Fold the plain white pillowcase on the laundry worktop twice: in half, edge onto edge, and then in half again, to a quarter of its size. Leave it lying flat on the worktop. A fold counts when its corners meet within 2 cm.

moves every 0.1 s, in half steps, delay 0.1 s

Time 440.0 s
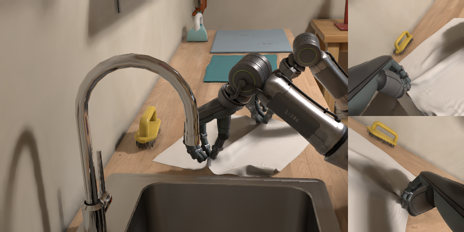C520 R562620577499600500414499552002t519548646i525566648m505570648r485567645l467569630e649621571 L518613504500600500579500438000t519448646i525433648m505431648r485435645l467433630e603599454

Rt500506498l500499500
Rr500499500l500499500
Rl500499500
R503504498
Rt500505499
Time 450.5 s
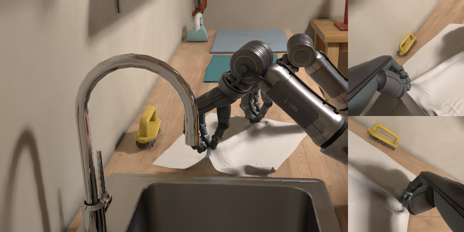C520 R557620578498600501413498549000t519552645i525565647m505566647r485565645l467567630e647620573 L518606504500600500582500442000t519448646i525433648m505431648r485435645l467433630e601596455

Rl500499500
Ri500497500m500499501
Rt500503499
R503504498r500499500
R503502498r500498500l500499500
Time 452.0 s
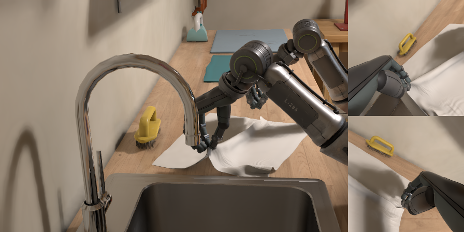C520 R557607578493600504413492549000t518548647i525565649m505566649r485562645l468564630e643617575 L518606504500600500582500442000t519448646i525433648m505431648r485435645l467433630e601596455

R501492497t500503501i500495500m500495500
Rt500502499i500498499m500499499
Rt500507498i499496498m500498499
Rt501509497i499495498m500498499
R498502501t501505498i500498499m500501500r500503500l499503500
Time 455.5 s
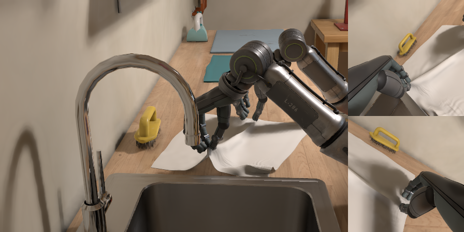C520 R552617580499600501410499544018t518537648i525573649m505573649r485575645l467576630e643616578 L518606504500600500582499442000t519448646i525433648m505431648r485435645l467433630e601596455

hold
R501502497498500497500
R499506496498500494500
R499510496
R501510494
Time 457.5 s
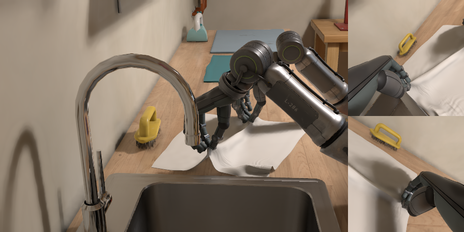C520 R552620579502600499410502544001t519550644i525568647m505570647r485569645l467571630e643616577 L518606504500600500582500442000t519448646i525433648m505431648r485435645l467433630e601596455

Rm500499500
Ri500498500
Rr500499500l500499500
Rt501503500
Ri500497499m500499500
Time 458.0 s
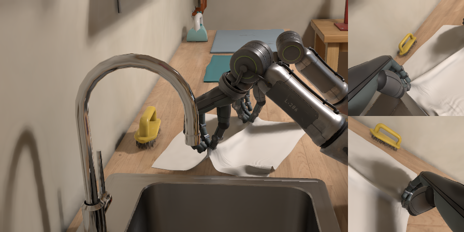C520 R552620579502600499410502544000t519551645i525568647m505569647r485567645l467570630e643616577 L518606504500600500582500442000t519448646i525433648m505431648r485435645l467433630e601596455

Rt501503499r500499500l501499500
Rt501504498m500498500r500498500l501498500
Ri499497500
hold
Rt500503499
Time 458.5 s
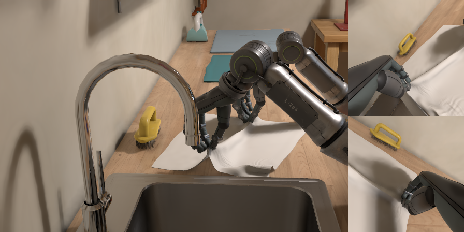C520 R552620579502600499410502544000t519552644i525566648m505567647r485565645l468568630e643616578 L518606504500600500582500442000t519448646i525433648m505431648r485435645l467433630e601596455

hold
Ri500498499m500499500
hold
Rl500499500
hold
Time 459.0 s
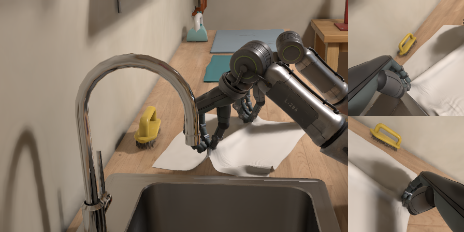C520 R552620579502600499410502544000t519553644i524565647m505566647r485565645l468568630e643616577 L518606504500600500582500442000t519448646i525433648m505431648r485435645l467433630e601596455

R503498498
R503496498
R502494499
R501490497
R501486497
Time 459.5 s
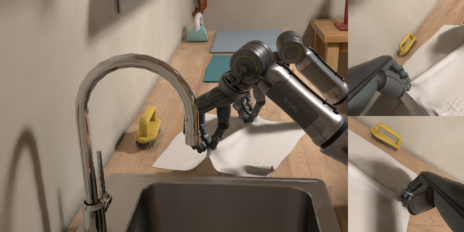C520 R552620579502600499410503544000t518553644i524566647m505566647r485565645l468567630e643616578 L518606504500600500582500442000t519448646i525433648m505431648r485435645l467433630e601596455

R501482497
R503480498r500499500
R502480499
R502482499t500492504i501502502m500500502r500497500l500496500
Rt500494504i501500502m500498502r500495500l500494500
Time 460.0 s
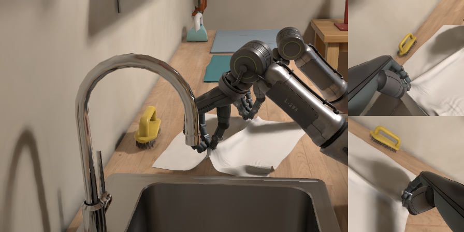C520 R552617579502600499410502544000t518553644i525566648m505566647r485564645l468567630e641615578 L518606504500600500582500442000t519448646i525433648m505431648r485435645l467433630e601596455

Rt500497503i500498501m500497501r500498500l500498500
Rt500503501i500495500m500495500
Rt500504500i500494500
Rt500499500i500500501m500502500r500504500l499504500
R502494496501500502500t500486501i500514501m500515501r500510500l499510501
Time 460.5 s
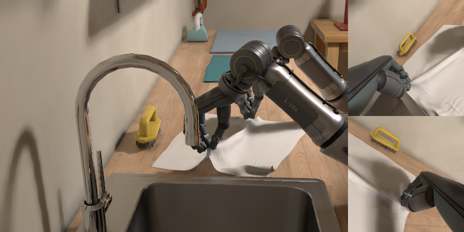C520 R552616579502600499410502544000t518549649i525563650m505561649r485562645l467564630e640614579 L518606504500600500582500442000t519448646i525433648m505431648r485435645l467433630e601596455

R502492496t500477500i501521500m500520500r500523501l499522500
R503492493502500503500t500477499i500522499m500521500r500518500l499522500
R503492493t500486499m500514500l501515499
R503494493502500503500i499506499m500507500r500508499l501508499
hold
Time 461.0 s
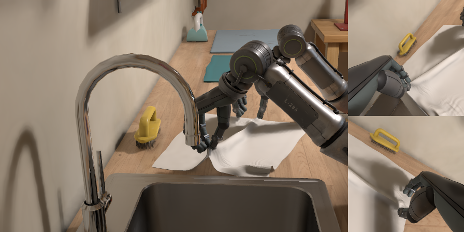C520 R552615579501600500410501544047t518523648i525588650m505588650r485584645l467590630e640615578 L518606504500600500582499442000t519448646i525433648m505431648r485435645l467433630e601596455

R502498496502500503500
R502500496
hold
R502500496
hold
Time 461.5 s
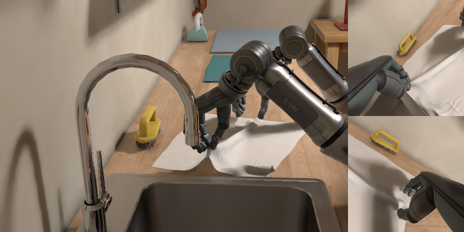C520 R552615579499600501410499544049t518522648i525589649m505589649r485590645l467592630e641615577 L518606504500600500582499442000t519448646i525433648m505431648r485435645l467433630e601596455

R503500498
R502502499
hold
hold
R502502496
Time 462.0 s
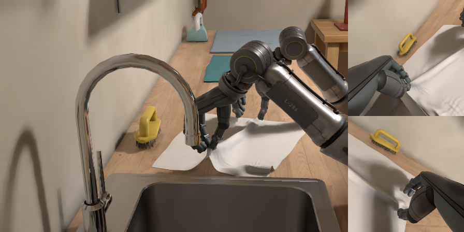C520 R552615579499600501410499544049t518522648i525589649m505589649r485590645l467592630e641616577 L518606504500600500582500442000t519448646i525433648m505431648r485435645l467433630e601596455

R502502496
R502502496
hold
hold
R502498499
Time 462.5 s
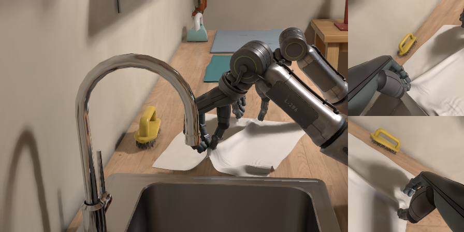C520 R552616578499600501410499544049t518522648i525589649m505589649r485590645l467592630e642616576 L518606504500600500582500442000t519448646i525433648m505431648r485435645l467433630e601596455

hold
hold
R502504499
R502512499
R501516497
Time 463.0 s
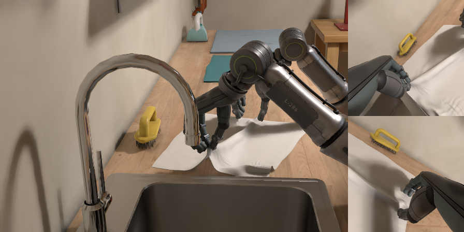C520 R552617579499600501410499544049t518522648i525589649m505589649r485590645l467592630e642616576 L518606504500600500582500442000t519448646i525433648m505431648r485435645l467433630e601596455

R501516497
R501512497
R501510497
hold
Rm500501500
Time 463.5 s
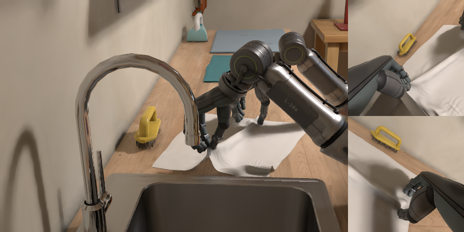C520 R552619579499600501410499544048t518522648i525589649m505588649r485590645l467592630e643617575 L518606504500600500582500442000t519448646i525433648m505431648r485435645l467433630e601596455

R502504499
hold
hold
Rt501503500i500497500m500497500r500497500l500496500
Rt501507499m500499500r500494500l500494500
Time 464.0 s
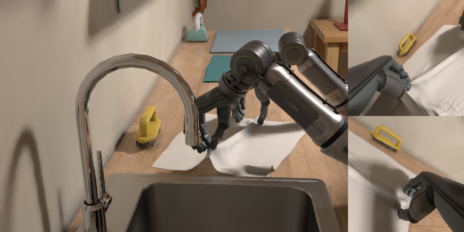C520 R552619579499600501410499544049t517522648i525589649m505589649r485589645l467592630e643617575 L518606504500600500582500442000t519448646i525433648m505431648r485435645l467433630e601596455

Rt501513498i500494499m500497499l500494500
Rt502518497i500492499m500496499r500496500
R503504498r500497500l500497500
R503504498t500509498i500494499m500496500r500496500l500497500
Ri500495499m500496500r500496500l500496500
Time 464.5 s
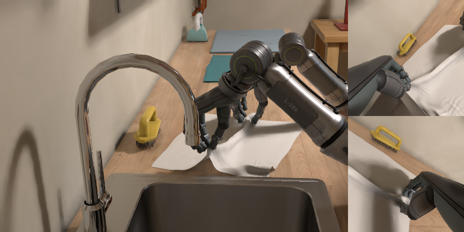C520 R552620579499600501410499544023t519540645i525580648m505583648r485582645l467584630e644617575 L518606504500600500582500442000t519448646i525433648m505431648r485435645l467433630e601596455

R503504498t499500500i500497500r500496500l501496500
Rt500496502i500500501r500497500l501496500
R504506499t500494502m500500501r500497500
Rl500498500
Rt499496501m500499501r500498500l500498500
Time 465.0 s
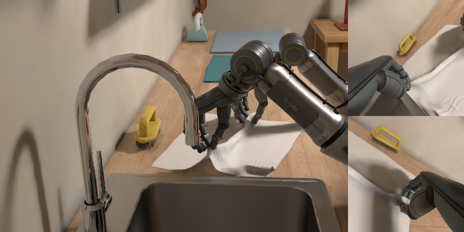C520 R552620578498600501410498544021t519539646i525577648m505580648r485576645l468579630e644617575 L518606504500600500582500442000t519448646i525433648m505431648r485435645l467433630e601596455

Rr500499500l500499500
R502506499t499495502i500502501m500500501r500502500l500502500
Rt499496502i500500501m500499501
Rt500498501i500501500m500500501r500499500l500499500
R504506499t500505499i500497499m500498500r500496500l500496500
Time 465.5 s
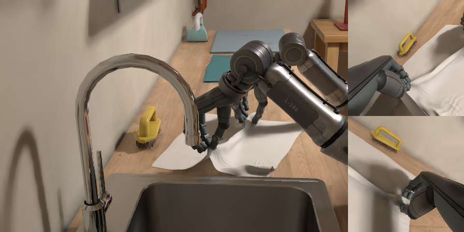C520 R552619579499600501410498544022t518538647i525577649m505578649r485577645l467579630e644617575 L518606504500600500582500442000t519448646i525433648m505431648r485435645l467433630e601596455

Rt501512497i500494498m500496499
Rt501512497i500493499
Rr500499500l500499500
Rt500504499i500497500m500498500r500498500l500498500
Rt500503499i500497499l500498500
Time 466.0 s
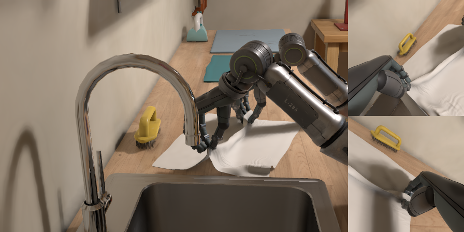C520 R552620579499600501410499544004t519550644i525570647m505573647r485573645l467575630e644617575 L518606504500600500582500442000t519448646i525433648m505431648r485435645l467433630e601596455

Rm500498500r500498500l500498500
R503504498t500503500i500498500r500498500l500498500
Ri500498500
R503506498i500497500m500499501
Rt500504499i500496500r500498500l500498500
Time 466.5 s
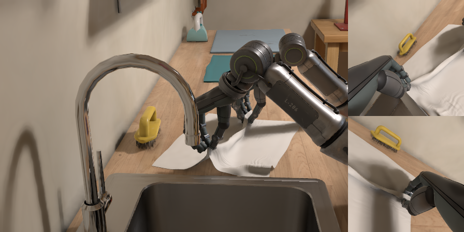C520 R552620579499600501410498544000t519552645i525569647m505571647r485570645l467572630e644617575 L518606504500600500582500442000t519448646i525433648m505431648r485435645l467433630e601596455

Ri500496499m500498500
R503506498t500505498i500495499m500498500r500498500l500498500
Rm500498500r500498500l500498500
hold
Rt500506498
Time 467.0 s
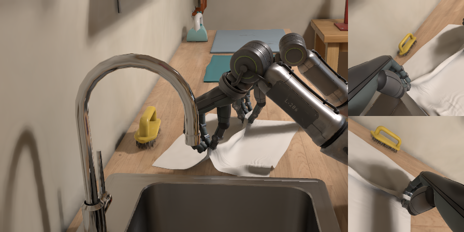C520 R552620579498600501410498544000t519551645i525568648m505568648r485567645l467569630e644617575 L518606504500600500582500442000t519448646i525433648m505431648r485435645l467433630e601596455

Ri500495499m500499500
hold
Rt500507498r500499500l500499500
Rm500498500
Ri500494498r500499500
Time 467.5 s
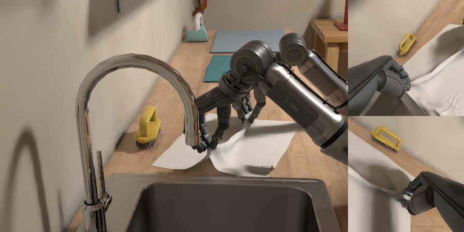C520 R552620579498600501410498544000t519551645i525568648m505568648r485566645l467568630e644617575 L518606504500600500582500442000t519448646i525433648m505431648r485435645l467433630e601596455

R502506499t500506498i500495499r500499500l500499500
R502504499
R502502499t499505499
R503498498r500499500l500499500
R503490498
